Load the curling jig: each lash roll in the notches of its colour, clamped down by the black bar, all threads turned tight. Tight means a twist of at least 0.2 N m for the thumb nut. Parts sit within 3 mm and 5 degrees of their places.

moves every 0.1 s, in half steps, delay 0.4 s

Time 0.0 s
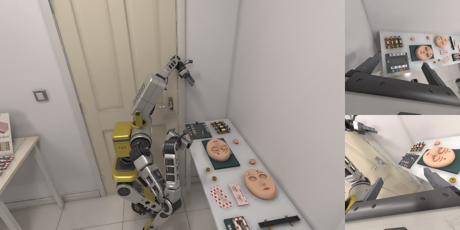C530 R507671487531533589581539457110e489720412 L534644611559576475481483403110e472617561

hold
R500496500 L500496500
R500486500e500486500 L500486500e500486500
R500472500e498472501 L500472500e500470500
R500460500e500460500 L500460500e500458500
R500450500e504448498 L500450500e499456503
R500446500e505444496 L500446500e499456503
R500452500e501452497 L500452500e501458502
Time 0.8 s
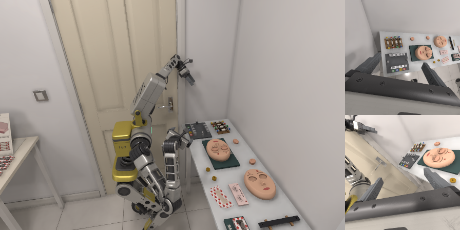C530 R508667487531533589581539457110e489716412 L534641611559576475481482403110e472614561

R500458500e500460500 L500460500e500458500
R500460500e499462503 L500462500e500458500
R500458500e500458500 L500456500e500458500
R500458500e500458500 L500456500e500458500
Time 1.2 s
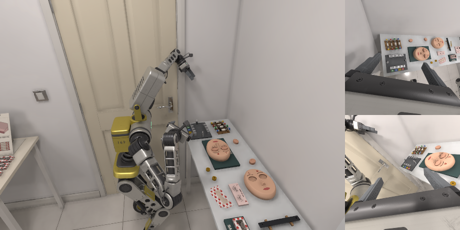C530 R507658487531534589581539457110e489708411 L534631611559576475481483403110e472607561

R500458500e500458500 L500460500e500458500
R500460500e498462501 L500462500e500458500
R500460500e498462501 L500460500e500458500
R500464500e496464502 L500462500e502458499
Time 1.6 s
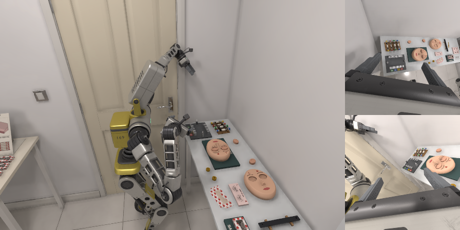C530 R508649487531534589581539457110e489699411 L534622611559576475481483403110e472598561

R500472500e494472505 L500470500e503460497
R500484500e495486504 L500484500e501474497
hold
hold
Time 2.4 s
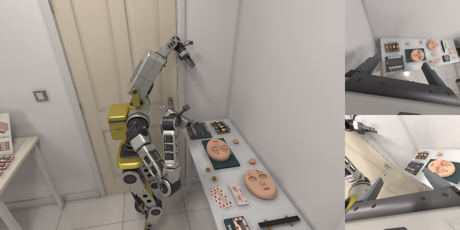C530 R507637487531534589581539457110e488686412 L534611611559576475481482403110e472584561

Le525516493
Le536522493
Le539524494
L499500503e535524495
L496498506504498505500e526518499
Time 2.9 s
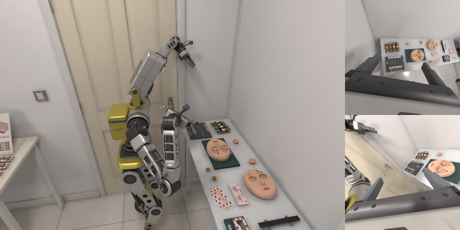C530 R507637487531533589581539457110e489686412 L534610611559576475481482403110e472584561

L491494510509498509500e517512503
L486490517514496516500
L479488527519494522500
L476486530523494527500
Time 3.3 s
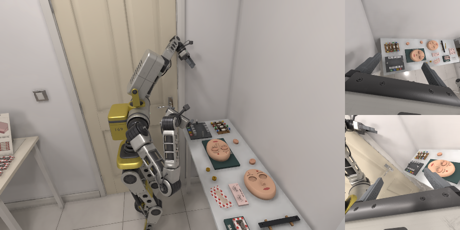C530 R508637487531534589581539457110e489686412 L533610612559577475482483403110e481590559

L474484531523494527500
L472482530523494527500
L470482531524492529500
L466478533524492529500
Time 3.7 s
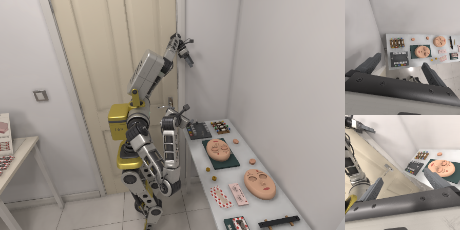C530 R507637487531533589581539457110e489686412 L530608616549586487487492401110e483591561

L464476536524494529500
L460474538524494529500
L453470543523492527500
L445466544523488527500e497494519
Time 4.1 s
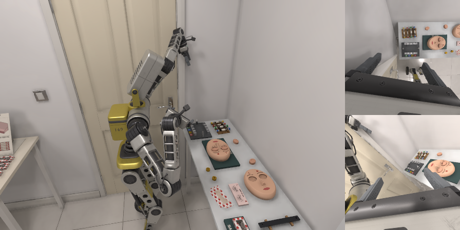C530 R508637487531533589581539457110e489686412 L526605620532595502491505401109e485592563

R492496506 L436460544524486524500
L428456539525486522500
R487496506 L417446546533482525500
L402434550540476526500
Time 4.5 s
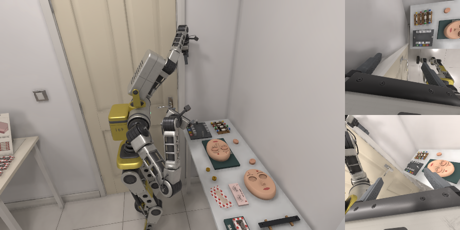C530 R509638486531533589581540457110e489686412 L521601625507598521488521403108e488594567

R478492505 L476494504498500495500e497502499 B500500500
Le493494499
L482498508503490492497e501508497
Le507516497
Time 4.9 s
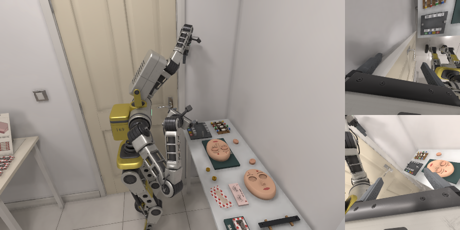C530 R510638486531534589581540457110e489686412 L519601626492596527479525405105e489595568

R497498497 Le487494495
L481496506503490501500e468474497
L485496505e480484500
Le501500502
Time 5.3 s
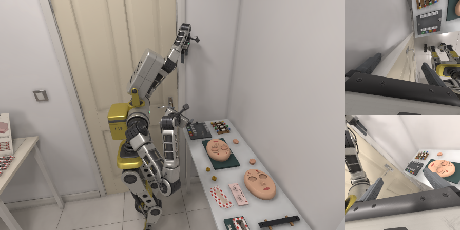C530 R509638487531534589581540457110e489686412 L518600626495597525475523406107e488594567

R496500502 L487498506e515514504
L489498505e511510504
L491498504
hold
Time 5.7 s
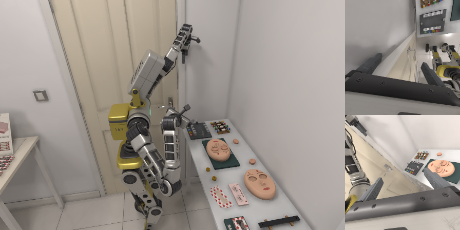C530 R508637487531534589581539457110e489686412 L518600626495596526476524406107e485591567

L493498503
L495500502
L496500502502494499460
L496498502503494503460
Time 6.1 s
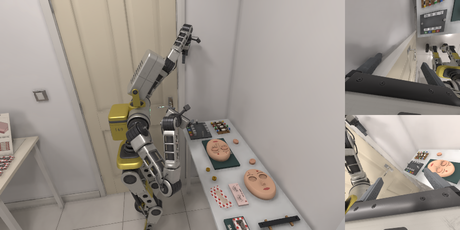C530 R508637487531533589581539457110e489686412 L518600626494596526477524406106e487593567

L495498494503492507460e499500498
L499492492511492510484e500500496
L502490495517492519500e502502495
L498490496520490524500e503502497
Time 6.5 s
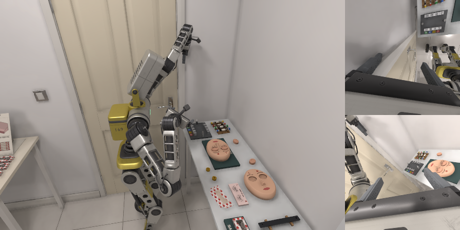C530 R508637487531534589581539457110e489686412 L519601627494596527479525406077e487593568

L494488496522490525500e498500495
L489484494525490526500e505508487
L484484494527490525500e522524477
L482484493527488525500e533536472
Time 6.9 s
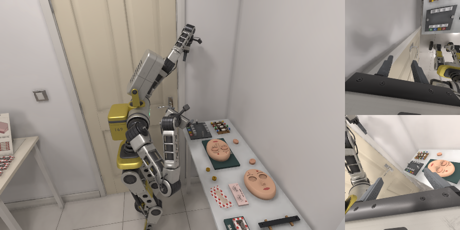C530 R508637487531533589581539457110e488686412 L518599626484593534481531407050e487593567

L481480491527488525500e535542476
L477474488525488526500e534542478
L476472486524488524500e534544483
L475470483526486524500e533546485
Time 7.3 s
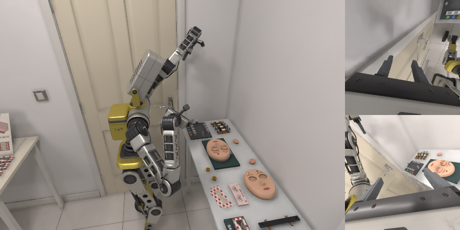C530 R508637487531533589581539457110e489686412 L516596625465581548481544412050e489595564

L472468482526486524500e531548486
L466464478526484524500e529550487
L461462476527484521500e527552488
L456456469529484520500e526554490
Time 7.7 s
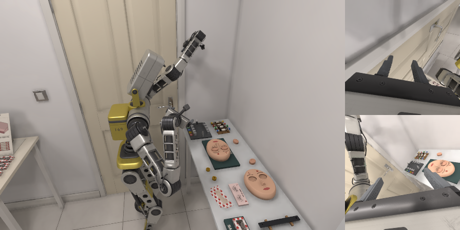C530 R508637487531534589581539457110e489686412 L511590622445560558479558421050e498607558

L451452465530484519500e524552496
L444446457530484517500e522548499
L434440451530484513500e518538505
L427436445527484507500e513524514
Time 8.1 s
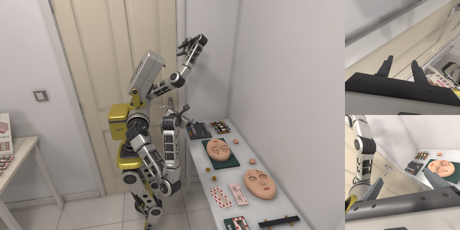C530 R508637487531534589581539457110e489686412 L503583617431538561477569431050e504618556

L426436441526484504500e509512525
L426436441524486500500e505496531
L426438443522488495500e498480536
L425440444518490492500e492464536
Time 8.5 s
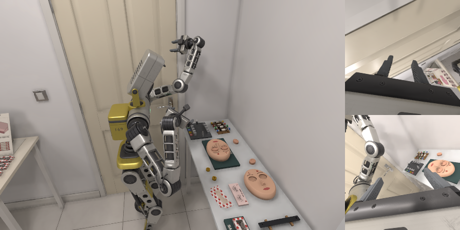C530 R508637487531534589581539457110e488686412 L490571608421517559476580445050e508626556

L425442444516492491500e485450535
L429444444514494487500e475440533
L432448447511496486500e465430529
L444458459508498488500e464440518
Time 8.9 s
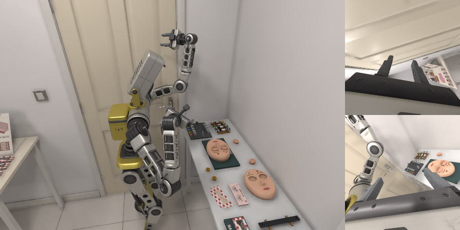C530 R508637487531533589581539457110e489686412 L477559597416509554481588456050e508624561

L461472471507498490500
L479484483504498494500
hold
hold
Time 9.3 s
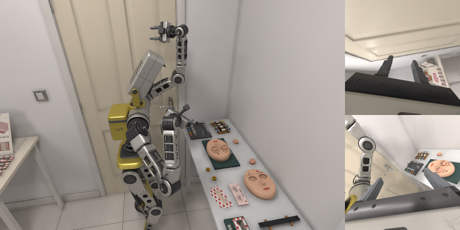C530 R508637487531533589581539457110e489686412 L460546584415512551493593465050e501608569

L501500502
hold
B505500503
B518500511
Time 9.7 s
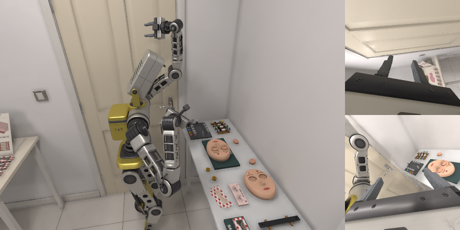C530 R508637487531533589581539457110e489686412 L456543581415515551496594467050e499605568

B534501521
R508502503 Le502504490 B547501530
B553501533
B551501532
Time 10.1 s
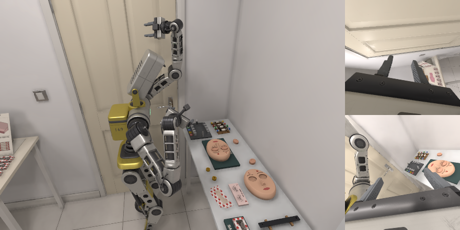C530 R510637488530533589582539458110e493686413 L456543581414515549497594467050e501605569

B542501527
B528501518
Le498498510 B511501509
B500500509
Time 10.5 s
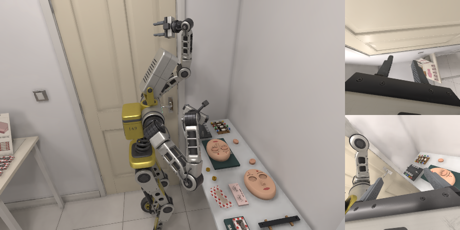C530 R531637497523534591585539464110e515686419 L471543586411514543499594466050e513606574

B497500520
B499500535
B500500548
L502500504 B501500559
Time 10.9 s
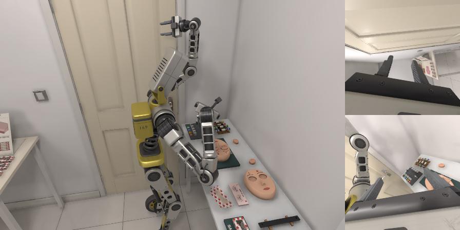C530 R543637503518534592586540469110e534686426 L478543589409514538501594466050e522606581

R498500501 B501500567
B501500573
R501500502 B500500575
B500500574
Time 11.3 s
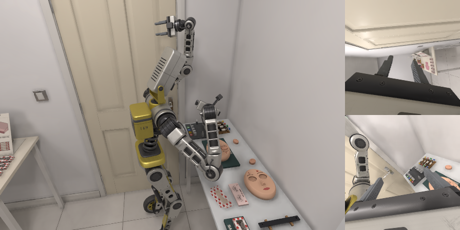C530 R543637512508534594589539479110e542686432 L469543590405514528505594467050e515605587

B500500570
B500500564
B500500556
B500500544
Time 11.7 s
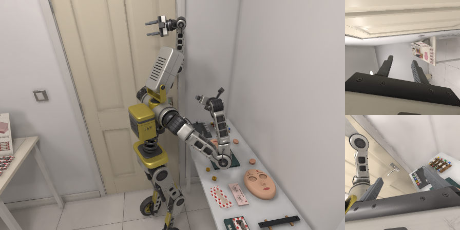C530 R543637530487534593592539498110e559686451 L454543590401514506512594469050e501605597

B500500531
L502500499 B500500517
R501500497
hold
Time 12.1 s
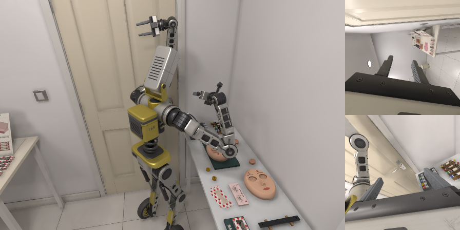C530 R540637545471534589591539515110e570686471 L442543588402515488517594471050e485605603

hold
hold
hold
R512508508499504498460
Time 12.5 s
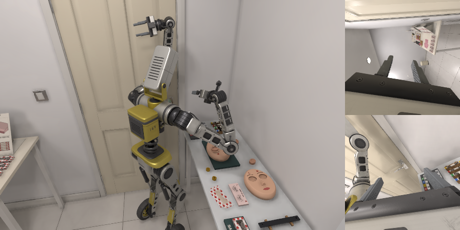C530 R539637548467533588590539519110e573686478 L439543587402515484519594472050e480605604

R526518519498510496460
R544534535496518495460
R560546546492526493460
R569554552491530491500
R573560555491534491500
